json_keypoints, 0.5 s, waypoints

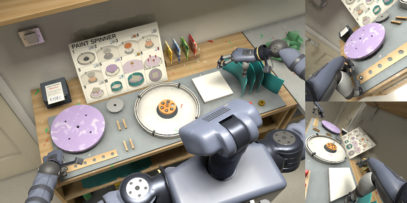R 541 -322 179, 15 20 -97, 57 78 25, 96, tips 15 -12 123, 24 105 124, 6 106 125, -10 40 66, -21 39 60. L 385 478 46, 0 0 -100, -100 -3 0, 17, tips 17 -24 106, 17 -69 108, 6 -44 74, -10 -40 66, -21 -39 60. Base. Camera -208 246 1199, 56 -15 -82, -30 -95 -3
{"right": {"points": [523.2, -345.4, 295.1, 507.8, -367.0, 164.4, 574.0, -276.2, 193.2], "thumb": [15.1, -12.3, 123.0], "index": [23.9, 105.4, 124.3], "middle": [5.9, 106.3, 125.3], "ring": [-10.2, 40.1, 66.2], "little": [-21.1, 38.6, 60.0]}, "left": {"points": [384.5, 478.6, 166.2, 366.2, 477.8, 46.2, 403.5, 479.0, 46.3], "thumb": [17.1, -24.1, 106.2], "index": [17.4, -69.1, 107.6], "middle": [6.1, -43.7, 73.8], "ring": [-9.7, -40.3, 65.9], "little": [-21.1, -38.8, 59.9]}, "base": [0.0, 0.0, 0.000]}

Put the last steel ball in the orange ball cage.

{"right": {"points": [523.6, -345.8, 294.8, 508.2, -367.3, 164.2, 574.4, -276.5, 192.8], "thumb": [14.9, -12.0, 123.1], "index": [23.5, 105.5, 124.3], "middle": [5.5, 106.3, 125.3], "ring": [-10.4, 40.6, 66.3], "little": [-20.8, 38.6, 60.0]}, "left": {"points": [384.7, 479.5, 150.8, 366.3, 479.1, 30.8, 403.7, 480.3, 30.8], "thumb": [17.0, -23.3, 106.6], "index": [17.4, -69.0, 107.6], "middle": [6.1, -43.7, 73.9], "ring": [-9.8, -40.4, 65.3], "little": [-20.9, -38.7, 59.9]}, "base": [0.0, 0.1, 0.000]}
